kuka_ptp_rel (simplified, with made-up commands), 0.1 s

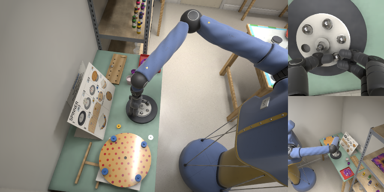R joints 97 12 -115 89 -67 7 76, 789 43 37, 0 -1 -100, -1 100 -1, 10, tips 0 -18 158, 15 16 160, -15 13 159. Torso joints 702. Base. Camera 599 550 1114, 14 -50 -85, -93 -37 6

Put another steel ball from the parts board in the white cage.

GRIP(17.3)
SET_thumb({thumb_x 0.0, thumb_y -2.1, thumb_z 0.0})
SET_index({index_x 0.0, index_y 1.9, index_z 0.0})
SET_middle({middle_x 0.0, middle_y 1.9, middle_z 0.0})
